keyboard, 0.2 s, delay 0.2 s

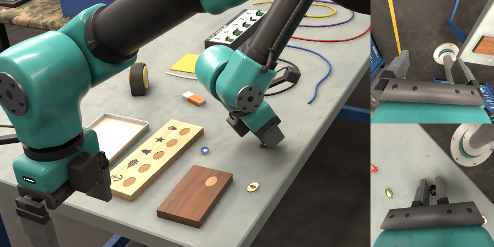R 113 612 943, 46 87 18, 39 -1 -92, 17. L -182 448 547, 0 100 0, 50 0 87, 94. Camera 1452, -5 52 86, 100 9 0

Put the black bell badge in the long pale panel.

R> a5 r9 s1 e2 x3
